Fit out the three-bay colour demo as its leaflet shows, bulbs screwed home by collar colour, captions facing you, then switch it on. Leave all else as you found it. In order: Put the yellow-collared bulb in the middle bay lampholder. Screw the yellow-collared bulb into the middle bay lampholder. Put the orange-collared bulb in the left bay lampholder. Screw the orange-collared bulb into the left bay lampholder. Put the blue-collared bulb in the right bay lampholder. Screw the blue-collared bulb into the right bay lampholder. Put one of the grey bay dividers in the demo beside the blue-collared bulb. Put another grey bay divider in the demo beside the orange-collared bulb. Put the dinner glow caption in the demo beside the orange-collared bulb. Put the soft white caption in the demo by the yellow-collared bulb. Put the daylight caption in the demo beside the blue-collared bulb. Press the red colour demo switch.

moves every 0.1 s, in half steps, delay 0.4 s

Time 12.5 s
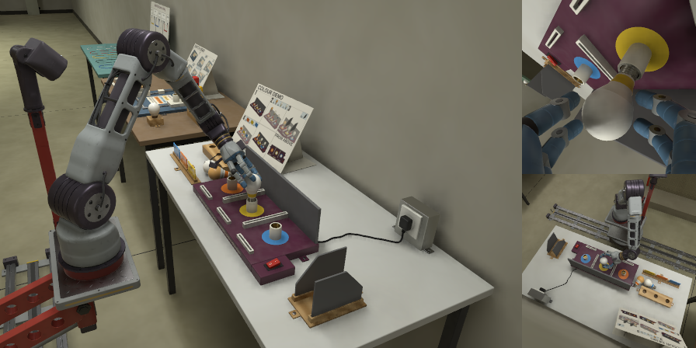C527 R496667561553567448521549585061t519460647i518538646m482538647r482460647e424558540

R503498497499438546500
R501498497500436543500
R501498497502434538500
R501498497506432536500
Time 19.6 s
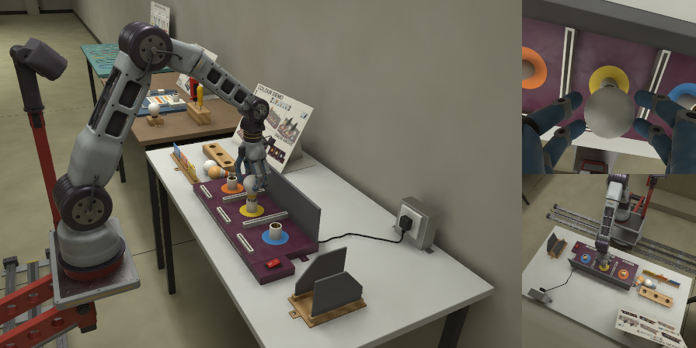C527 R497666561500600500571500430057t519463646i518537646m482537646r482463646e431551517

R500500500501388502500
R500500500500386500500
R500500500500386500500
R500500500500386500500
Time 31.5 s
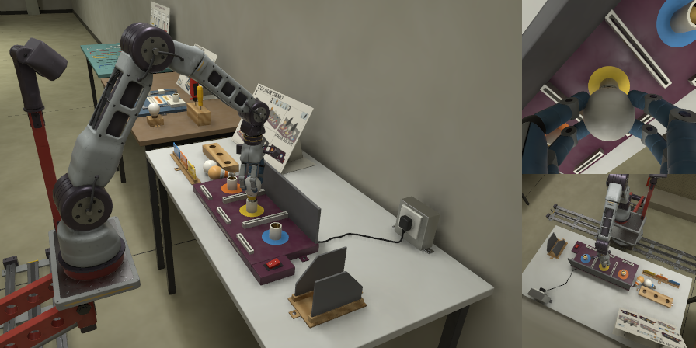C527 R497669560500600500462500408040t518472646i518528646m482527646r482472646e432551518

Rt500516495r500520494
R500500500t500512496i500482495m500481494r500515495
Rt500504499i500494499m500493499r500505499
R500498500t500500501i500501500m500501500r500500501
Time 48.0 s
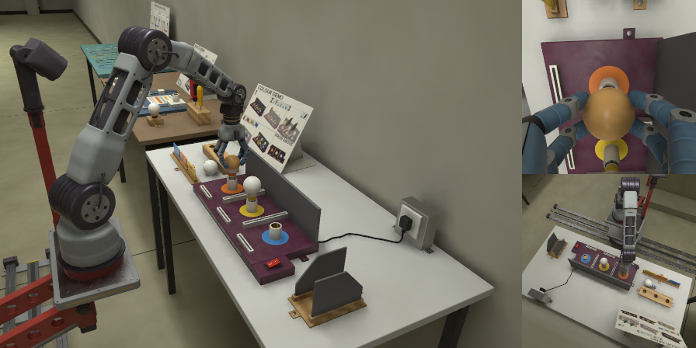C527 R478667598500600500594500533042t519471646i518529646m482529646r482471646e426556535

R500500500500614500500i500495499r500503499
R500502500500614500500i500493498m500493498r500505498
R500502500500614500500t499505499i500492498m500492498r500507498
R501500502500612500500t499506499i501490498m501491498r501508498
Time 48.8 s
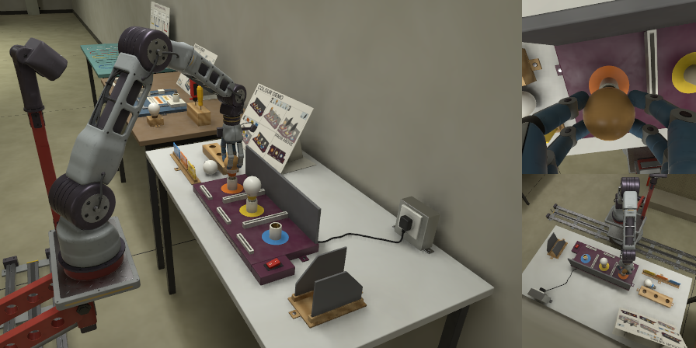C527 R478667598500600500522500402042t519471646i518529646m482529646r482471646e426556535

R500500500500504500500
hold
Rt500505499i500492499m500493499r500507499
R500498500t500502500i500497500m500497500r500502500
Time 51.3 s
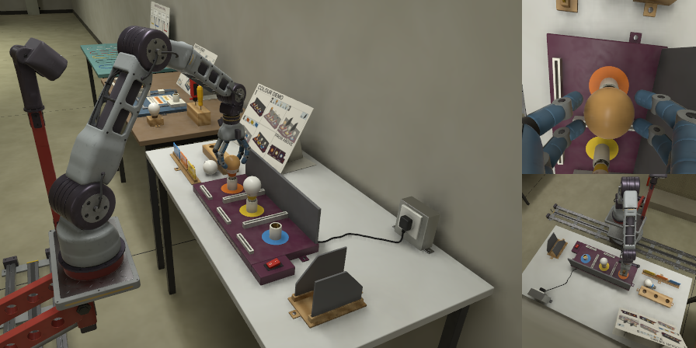C527 R478666599500600500577500564057t519464646i518537647m482536646r482463646e426556535

R500500500499386498500
R500500500499388498500
R500500500498388501500
R500500500498386501500
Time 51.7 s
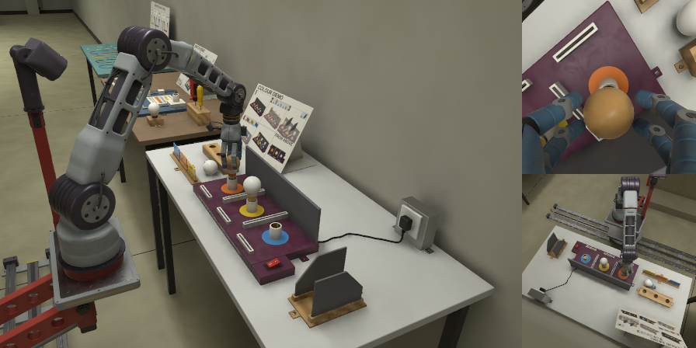C527 R478666599500600500504500600057t519464646i518537647m482536646r482463646e426556535

R500500500500386500500
R500500500500386500500
R500500500500388500500
R500500500500388500500
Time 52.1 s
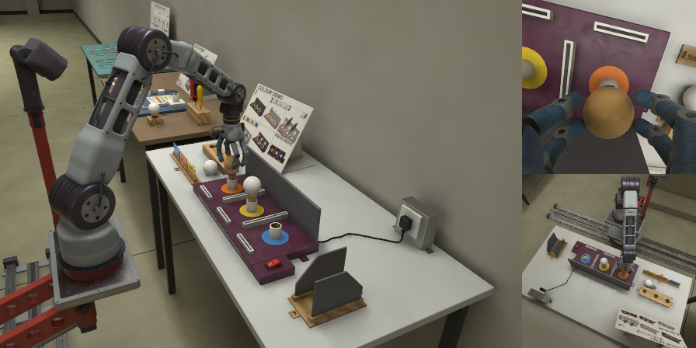C527 R478666598500600500428500570057t519464646i518537647m482536646r482463646e426556535

R500500500500386500500
R500500500500394500500
R500500500500434500500
R500500500500476500500
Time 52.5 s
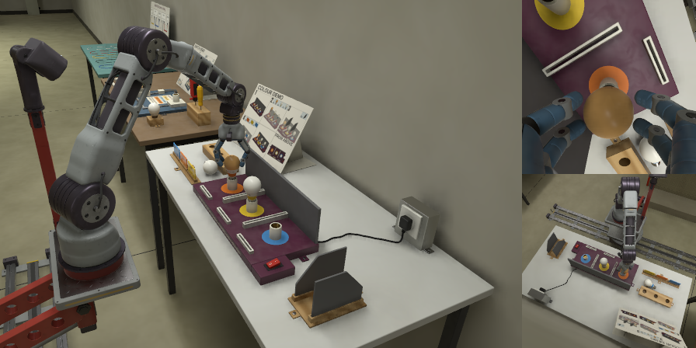C527 R478666598500600500400500493057t519464646i518537647m482536646r482463646e426556535

hold
hold
R500502500t500501500i500498500m500498500r500501500
R500504500t500505500i500495500m500495500r500505500
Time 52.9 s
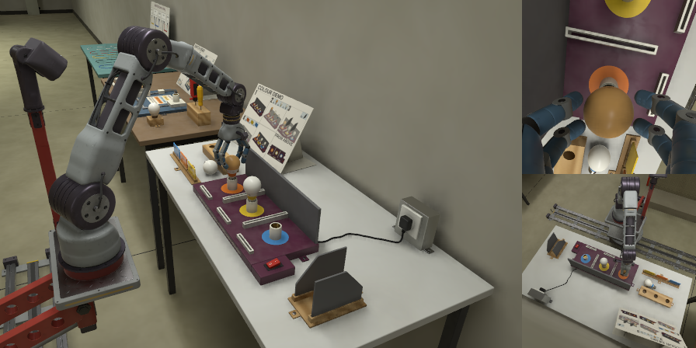C527 R478666598500600500422500437057t519464646i518537647m482536646r482463646e426556535

R500504500
R500502500500508500500t500505500i500495500m500495500r500505500
R500502500500546500500t500504500i500496500m500496500r500504500
R500502500500588500500t500504499i500493499m500494499r500506499
R500502500500610500500t500510498i500485497m500485497r500515497
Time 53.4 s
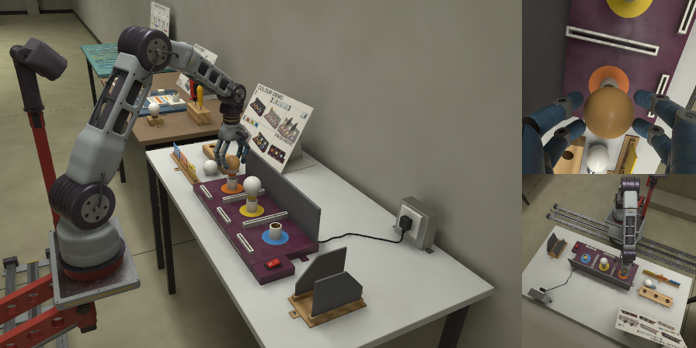C527 R478667598500600500423500437054t519465646i518535647m482535646r482464646e426556535

R500502500500614500500t500517495i500476493m500477493r500523493
R500500500500614500500m500477493
R500500500500612500500t500513497i500482495m500482495r500517496
R500500500500612500500t499510498i500486496m500486496r500513497
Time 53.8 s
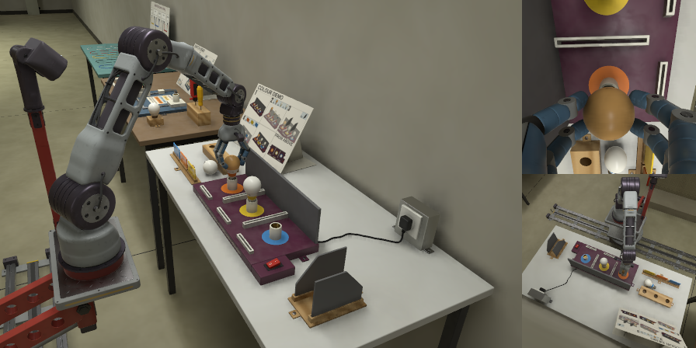C527 R478667599500600500406500466044t519470646i518530647m482530646r482470646e426556535

R500500500500614500500t499508498i500489497m500489497r500510498
R500500500500614500500t499506499i500492498m500492498r500508498
R500500500500614500500t500505499i500493499m500493499r500507499
R500500500500614500500i500494499m500493499r500506499
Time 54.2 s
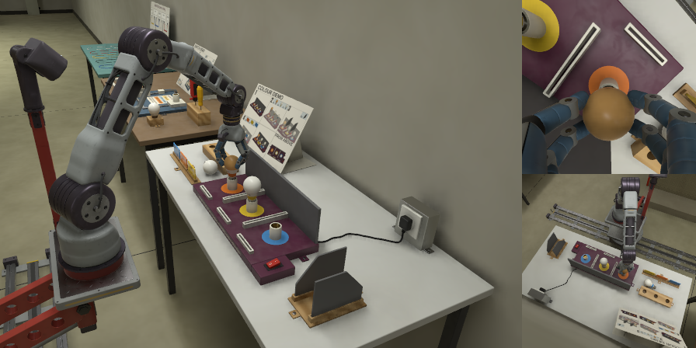C527 R478667599500600500412500547041t519471646i518528646m482528646r482472646e426556535

R500502500500612500500
R498502501500612500500m500493499
R498500501502614499500m500494499r500506499
R498502501502614499500
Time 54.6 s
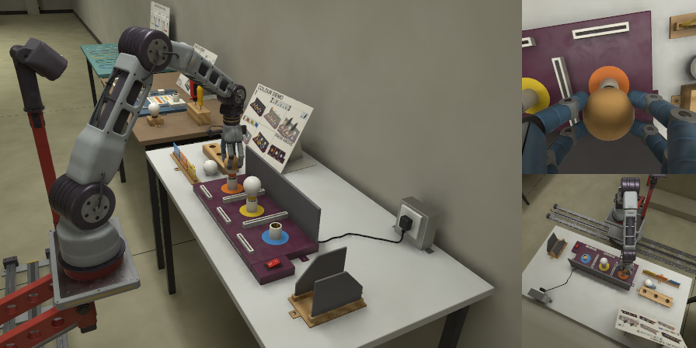C527 R478667599500600500477500597042t518471646i518529646m482529646r482471646e426556535

R500502500500614500500t500505499
R500502500500614500500i500494499r500505499
R498502501500612500500
R498500501500612500500t500504499
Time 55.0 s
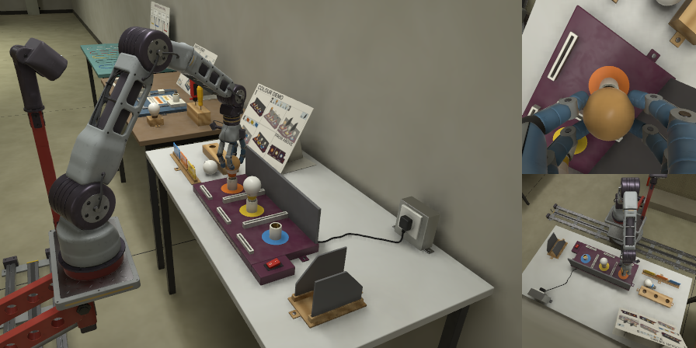C527 R478667598500600500557500582042t519471646i518529647m482529646r482471646e426556535

R498502501500614500500
R500502500502614499500i500494498
R501502502502614499500
R501502502500614500500
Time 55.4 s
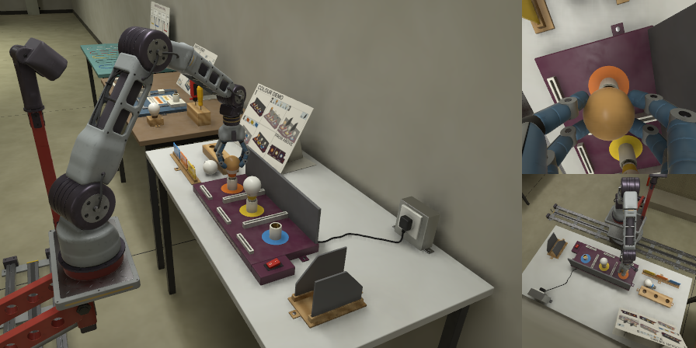C527 R478668598500600500599500512042t519471646i518529647m482529646r482471646e426556535

R499500503500612500500t499505499i500492498m500492498r500506499
R500500500500612500500t499506499i500491498m500491498r500508498
R500500500500614500500m500490498
R500502500500614500500
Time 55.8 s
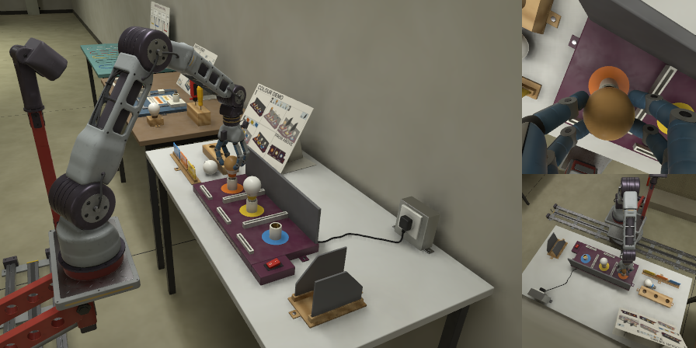C527 R478668598500600500575500434042t519471646i518529646m482529647r482471646e426556535

R500502500500606500500m500491498r500507499
R500500500500566500500
R500500500500524500500t500505499i500492499m500492498r500506499
hold
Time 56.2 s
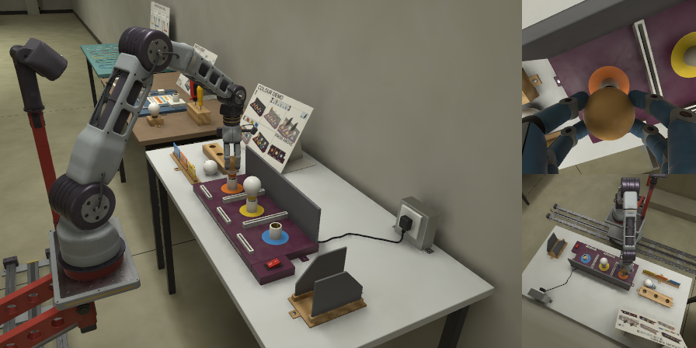C527 R478668598500600500501500400042t518471646i518529646m482529646r482472646e427556535

Ri500493499m500493499r500505499
Rt500503499i500495499m500495499r500504499
Rt500501500i500498500m500498500r500501500
R500498500t500499500i500501500m500501500r500499500
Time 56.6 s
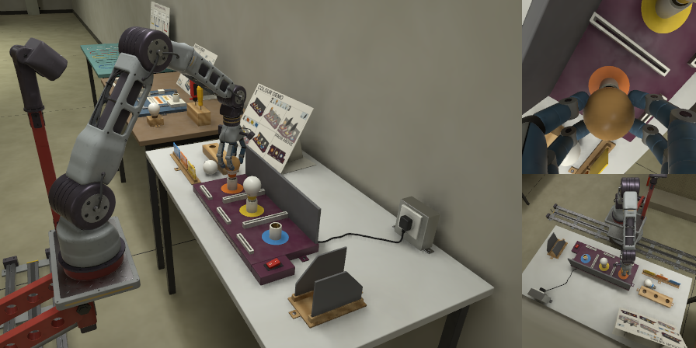C527 R478668598500600500452500412042t518471646i518529646m482529646r482471646e427556535

R500496500
R500496500500492500500t500499500i500501500m500501500
R500498500500454500500t500499500i500501500m500501500r500499500
R500498500500412500500t500497500i500503500m500503500r500497500
R500500500500390500500t500494500i500506500m500506500r500494500
R500500500500386500500
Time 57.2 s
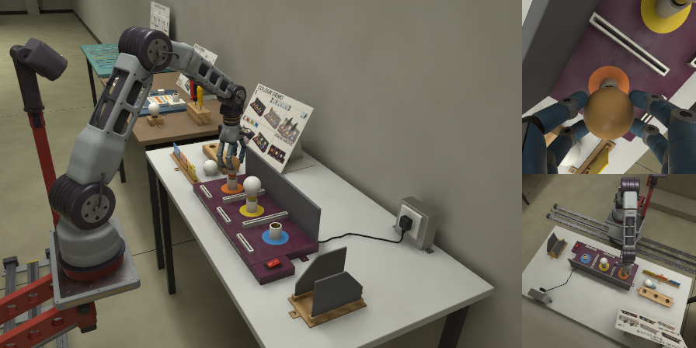C527 R478668598500600500452500412045t519469647i518530647m482530647r482470646e427556535

R500500500500386500500r500496500
R500500500500386500500
R500500500500386500500m500501500
R500500500500386500500
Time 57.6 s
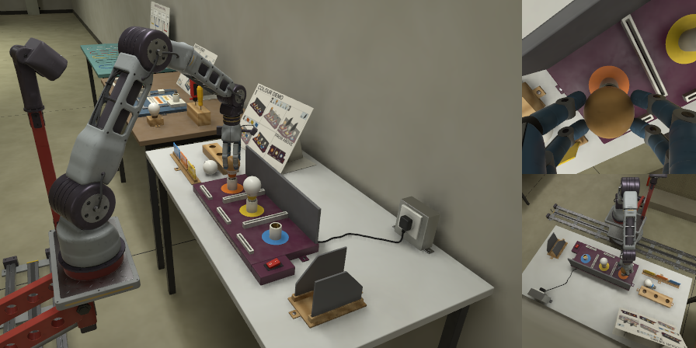C527 R478667598500600500505500400051t519466647i518533647m482533647r482467646e426556535

R500500500500386500500
R500500500500386500500
R500500500500386500500
R500500500500386500500
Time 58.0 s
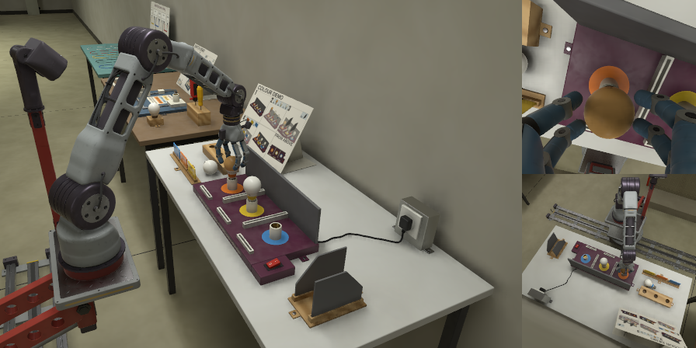C527 R478667598500600500578500437057t519463646i518537647m482536647r482463646e426556535

R500500500500386500500
R500500500500384500500
R500500500500384500500
R500500500500386500500
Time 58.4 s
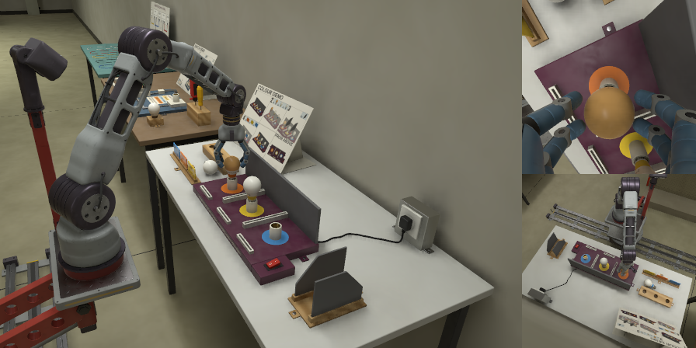C527 R478667598500600500599500517058t519463647i518537647m482537647r482463646e426556535

R500500500500386500500
R500500500498386501500
R500500500498386501500
R500500500500386500500
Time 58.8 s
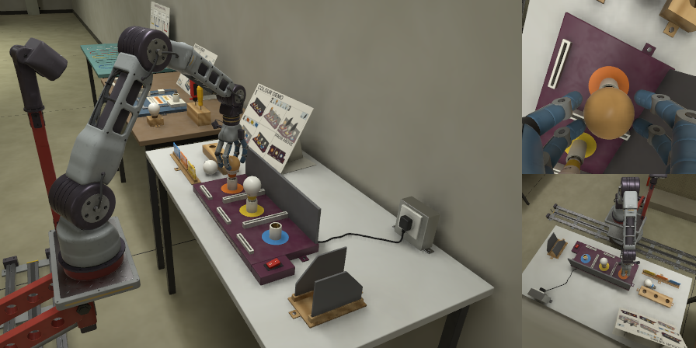C527 R478667598500600500551500586058t519463647i518537647m482537647r482463646e426556535

R500500500500386500500
R500500500500386500500
R500500500500386500500
R500500500500394500500
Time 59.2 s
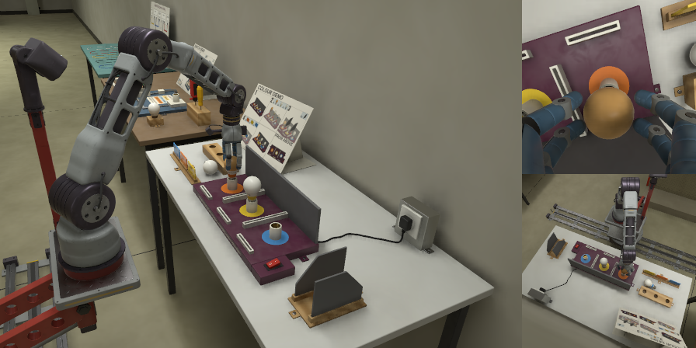C527 R478667598500600500470500595058t519463647i518537647m482537647r482463646e426556535

R500500500500434500500
R500500500500476500500
hold
hold
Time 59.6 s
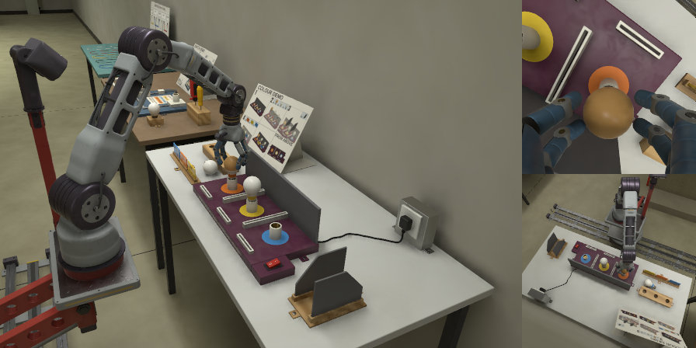C527 R478667598500600500408500540058t519463647i518537647m482537647r482463646e426556535

R500502500t500502500i500498500m500498500r500502500
Rt500505500i500495500m500495500r500505500
R500504500t500508500i500495500r500508500
R500504500500508500500t500505500i500495500m500495500r500505500
R500504500500546500500t500505500i500495500m500495500r500505500
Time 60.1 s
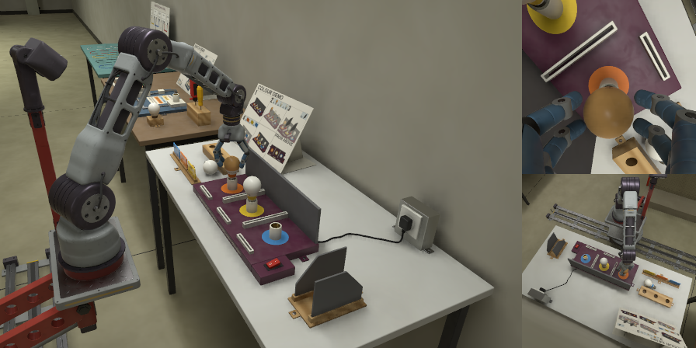C527 R478667598500600500401500512058t519463647i518537647m482537647r482463646e426556535

R500502500500588500500t500499500i500495500m500495500r500499500
R500500500500610500500t500503499i500495499m500495499r500505499
R500500500500614500500t500510497i500486496m500486496r500515496
R500500500500614500500t500518495i500478493m500478493r500525493
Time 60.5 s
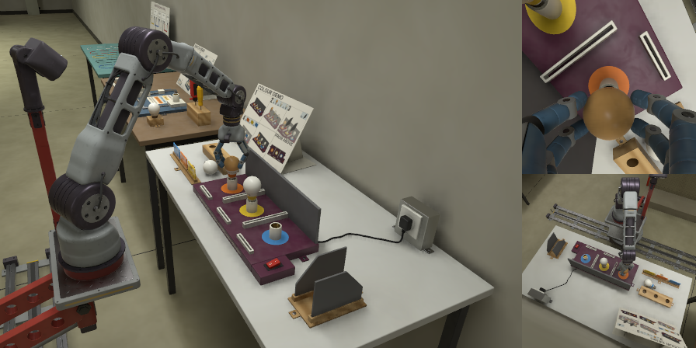C527 R478668598500600500401500514047t519469647i518532647m482532647r482469646e427556535

R500500500500614500500t500517495i500476492m500477492r500525492
R500500500500614500500
R500500500500614500500
R498500501500616500500
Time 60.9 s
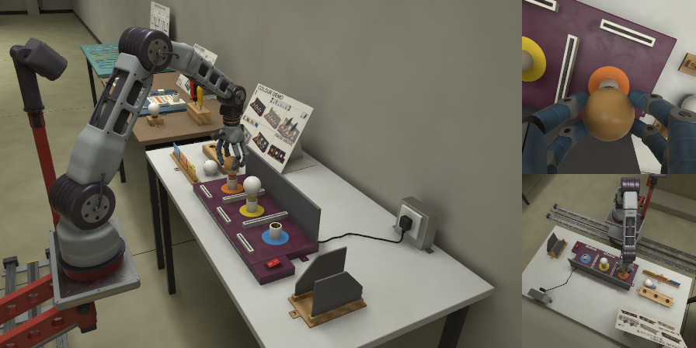C527 R478668598500600500436500577042t519471646i518529646m482528646r482471646e427556535

R498500501500616500500
R500500500502614499500
R500500500502614499500
R500500500500614500500
